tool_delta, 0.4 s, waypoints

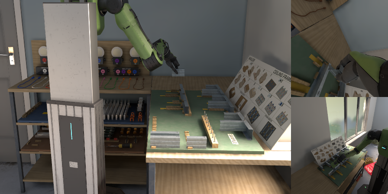R 200 418 2015, 52 83 -20, 27 6 96, 0, tips 14 42 124, 24 53 125, 6 53 125, -10 43 56. Base. Camera 579, 0 28 96, 100 0 0

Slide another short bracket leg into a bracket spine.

R500499500500500500500t503521491i498491497m499491495r500499501 B500500553
